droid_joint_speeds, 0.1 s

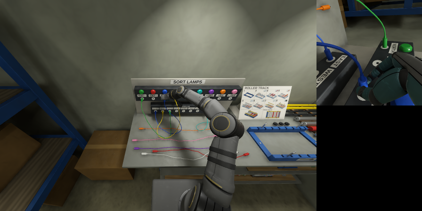R joints 31 51 54 73 0 32 -107, 666 111 230, 65 -2 -76, 3 100 0, 3, tips 16 29 104, 13 51 105, 6 38 52. Torso joints 581. Base. Head 0 42. Camera 21 159 741, 75 0 -66, 0 -100 0

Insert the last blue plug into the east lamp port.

[0.04, -0.05, 0.02, 0.10, 0.01, -0.04, 0.01, 0.94, -0.005, -0.012, 0.000, -0.006, 0.011, 0.002, 0.000, 0.000, 0.000, 0.000, 0.000, 0.000, 0.00, 0.00, 0.00]
